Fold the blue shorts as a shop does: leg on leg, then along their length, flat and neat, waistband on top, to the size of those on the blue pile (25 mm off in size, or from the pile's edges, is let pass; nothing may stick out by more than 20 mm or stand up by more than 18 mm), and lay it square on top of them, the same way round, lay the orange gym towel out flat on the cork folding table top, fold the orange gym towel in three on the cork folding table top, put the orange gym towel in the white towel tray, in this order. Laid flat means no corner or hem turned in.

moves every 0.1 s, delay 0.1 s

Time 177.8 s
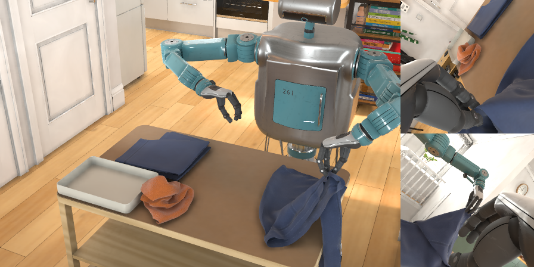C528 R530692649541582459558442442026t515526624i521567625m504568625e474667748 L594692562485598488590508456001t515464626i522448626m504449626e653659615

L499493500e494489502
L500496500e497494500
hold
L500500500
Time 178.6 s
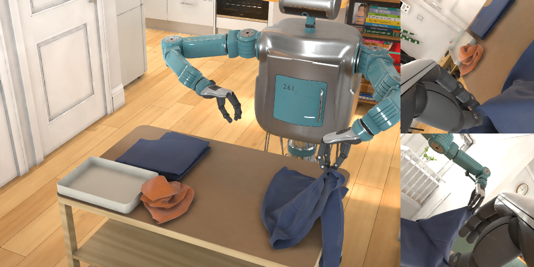C528 R530692649541582459558442442026t515526624i521567625m504568625e474665748 L593689562485598488590508456001t515464626i522448626m504449626e650655617

hold
hold
hold
hold
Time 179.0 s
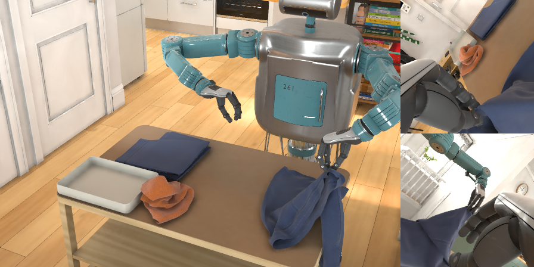C528 R530692649541582459558442442026t515526624i521567625m504568625e474665748 L593689562485598488590509456001t515464626i522448626m504449626e649654617

hold
hold
hold
hold
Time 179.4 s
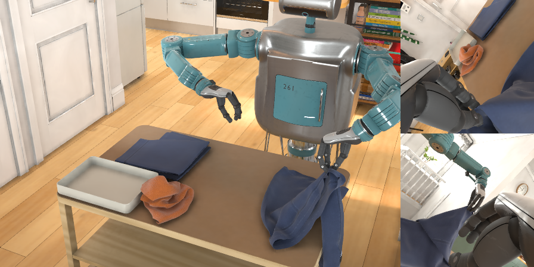C528 R530692649541582459558442442026t515526624i521567625m504568625e474665748 L593689562485598488590509456001t515464626i522448626m504449626e649654617

hold
hold
hold
hold
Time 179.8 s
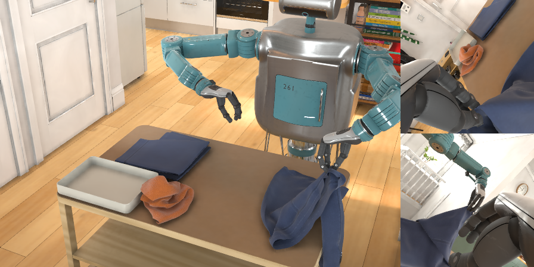C528 R530692649541582459558442442026t515526624i521567625m504568625e474665748 L593689562485598488590509456001t515464626i522448626m504449626e649654617

hold
L500497503499501500500
L500494506
L500491510498502500500
L499488513497503499500
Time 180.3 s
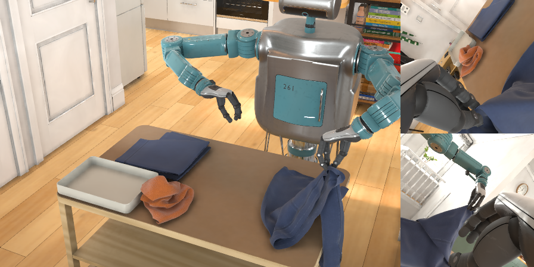C528 R530692649541582459558442442026t515526624i521567625m504568625e474665748 L593688564485598487589508455001t515464626i522448626m504449626e652655617

L499485516497504499500
L499482519497505499500
L499482521496505499500
L499482521496505499500
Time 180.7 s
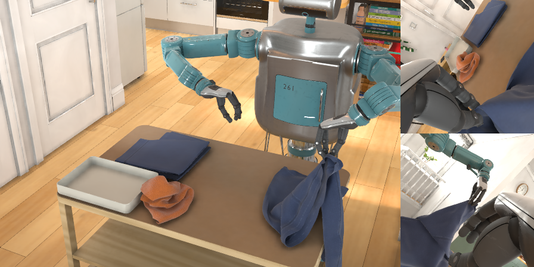C528 R530692649541582459558442442026t515526624i521567625m504568625e474665748 L593680572486597482586503449001t515464626i522448626m504449626e661656616

L499482521497504499500
L499481521497504499500
L499482521496505499500
L499482521496505499500
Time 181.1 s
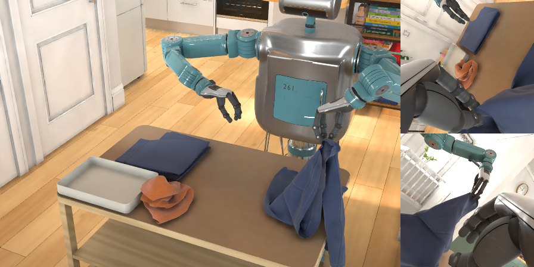C528 R530692649541582459558442442026t515526624i521567625m504568625e474665748 L592674580486596478583499444001t515464626i522448626m504449626e665654617

L499482521497505499500
L498482521497505499500e504491501
L498482520496505499500e505491502
L499482520496505499500e505490502
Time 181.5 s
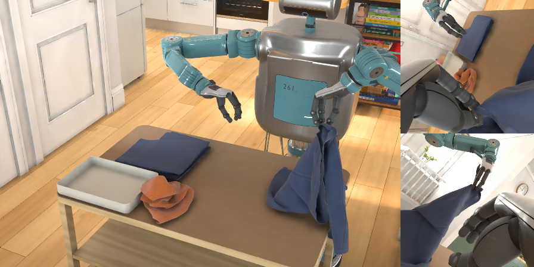C528 R530692649541582459558442442026t515526624i521567625m504568625e474665748 L592665589485595472578494438001t516464626i522448626m504449626e668651617

L499481521497505499500
L498482521497505499500
L498484518497504499500
L499487515497503499500
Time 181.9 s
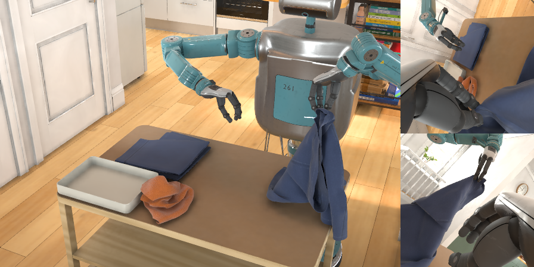C528 R530692649541582459558442442026t515526624i521567625m504568625e474665748 L591658597485594468574490433001t516464626i522448626m504449626e668647618

L500490511498503500500
L500493508499502500500
L500496504
hold
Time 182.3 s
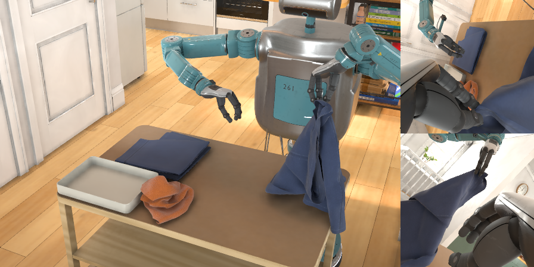C528 R530692649541582459558442442026t515526624i521567625m504568625e474665748 L591655601484593467572488432001t516464626i522448626m504449626e668645618

hold
L500499500
hold
hold
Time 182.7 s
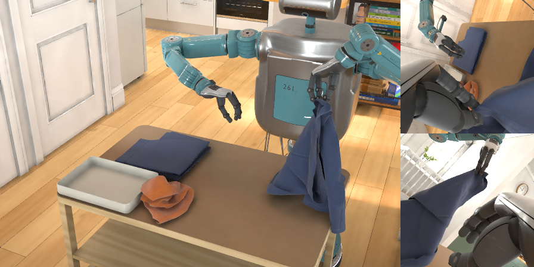C528 R530692649541582459558442442026t515526624i521567625m504568625e474665748 L591655601484593467572488432001t516464626i522448626m504449626e668645618

hold
hold
L500499500
R500501500 L500497500
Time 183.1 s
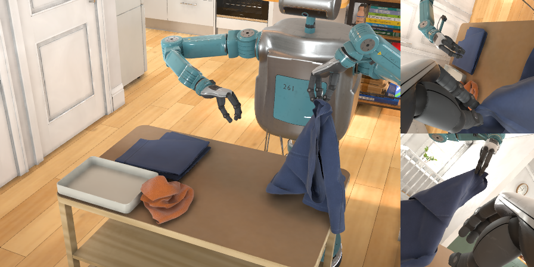C528 R530692649541582459558442442026t515526624i521567625m504568625e474665748 L591655601484593467572488432001t516464626i522448626m504449626e668645618

Re501497500 L500494501e496500500
L500492501e496500501
L500490501499500500500e495497501
Re502494500 L501489501e496494501
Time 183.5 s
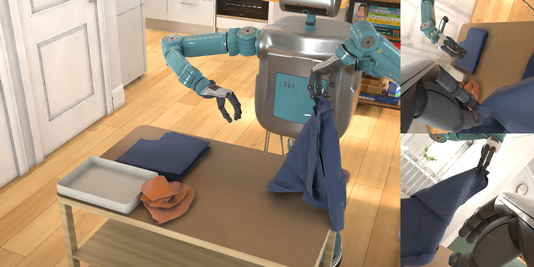C528 R530692649541582459558442442026t515526624i521567625m504568625e474663748 L591652601484593467572488432001t516464626i522448626m504449626e667645618

Re502492500 L500487500e496491502
Re502491500 L500485500e496488503
R500501501e503491500 L500484500e495488503
Re503491500 L500482500e495486503
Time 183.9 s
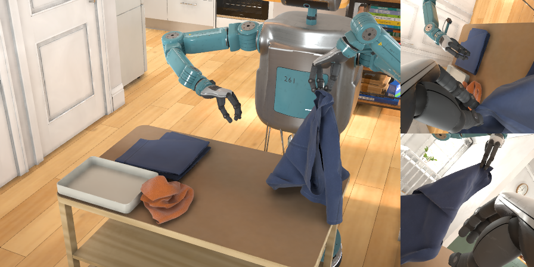C528 R530692649541582459558442442026t515526624i521567625m504568625e475660748 L591647601484593466572487432001t516464626i522448626m504449626e665642619

Re503490499 L500481501e496484504
Re504490499 L500480501e496483504
Re504489499 L500478500e496480504
Re504490499 L500478500e495481504
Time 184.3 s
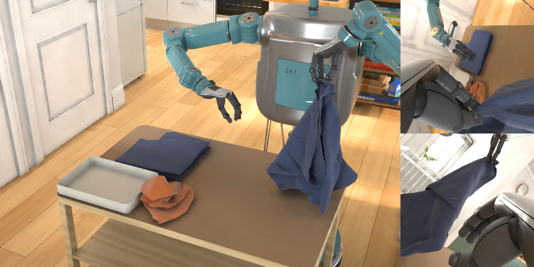C528 R530692649541582459558442442026t515526624i521567625m504568625e477656748 L591638601484593466572488431001t516464626i522448626m504449626e663635620

Re504491499 L500478500e495481504
Re505491499 L500477500e495480504
Re505490499 L500476500e495479504
Re505490499 L500477500e496479504
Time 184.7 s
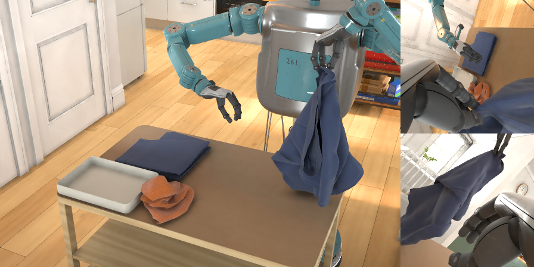C528 R530692649541582459558442442026t515526624i521567625m504568625e479651748 L591628601484593466572488432001t516464626i522448626m504449626e661624622

Re505491499 L500479501e496480504
Re506491499 L500479500e496480503
Re506490498 L500478500e497479504
Re506490498 L500477500e497478503
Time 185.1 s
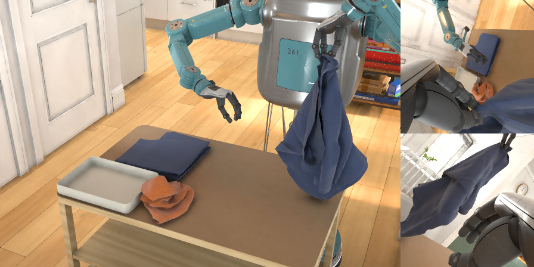C528 R530692649541582459558442443026t515526624i521567625m504568625e481647747 L591619601484593466572488432001t516464626i522448626m504449626e659616624

R500500500e506491498 L500479500e497480503
Re506492498 L500480500e497481503
Re506492499 L500481500e497482503
Re507492498 L500481501e497482502
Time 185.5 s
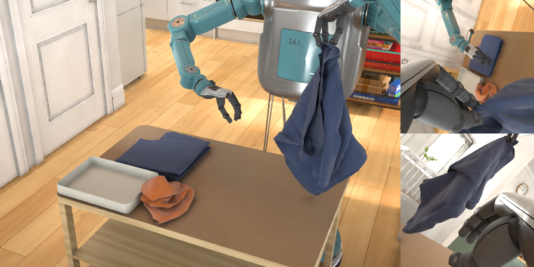C528 R530692649541582459558442443026t515526624i521567625m504568625e484644746 L591610601484593466572488432001t516464626i522448626m504449626e658608625

Re507491498 L500483501e498483502
R500499500e507490498 L500484500e498484502
Re506492498 L500486500e498486502
Re505494499 L500488500e497489501
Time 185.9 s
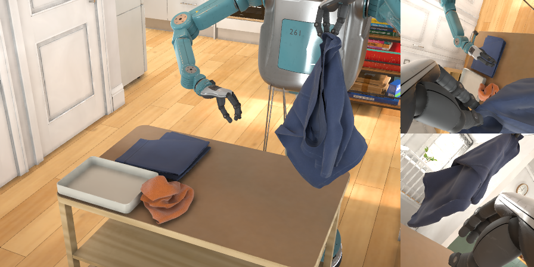C528 R530692649541582459558442443026t515526624i521567625m504568625e486641745 L591604601484593466572488432001t516464626i522448626m504449626e658603626

Re503496499 L500490500e497492501
Re502496499 L500491500e497493501
L500493500
Re501498500 Le497497501
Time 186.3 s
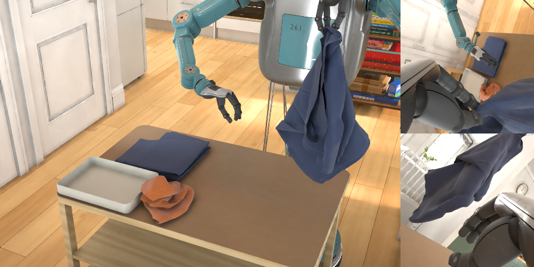C528 R530692649541582459558442442026t515526624i521567625m504568625e488639745 L591601601484593466572488431001t516464626i522448626m504449626e657599626

L500497500
L500498501
L500499501
hold
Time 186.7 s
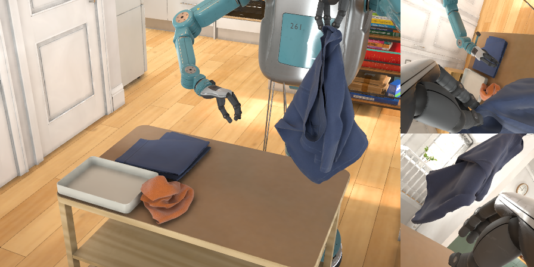C528 R530692649541582459558442442026t515526624i521567625m504568625e488639745 L591600601484593466572487432001t516464626i522448626m504449626e656599626

hold
hold
hold
hold
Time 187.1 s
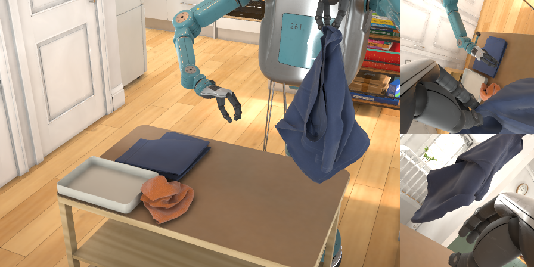C528 R530692649541582459558442442026t515526624i521567625m504568625e488639745 L591600601484593466572487432001t516464626i522448626m504449626e656599626

hold
hold
hold
hold
